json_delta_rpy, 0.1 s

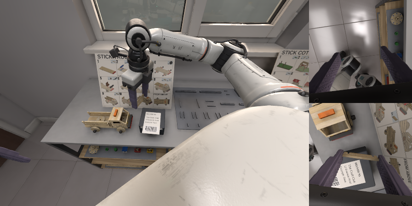R 442 -163 154, 8 5 -100, 48 -88 -1, 73. L 380 280 147, -1 1 -100, 82 -57 -1, 86. Base. Head -33 49. Camera 136 -43 498, 55 -36 -75, -55 -84 0

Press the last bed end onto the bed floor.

{"right": {"position": {"x": 11.5, "y": 24.4, "z": -0.6}, "rotation": {"roll": 0.1, "pitch": -0.1, "yaw": 2.9}, "grip": 0.49}}
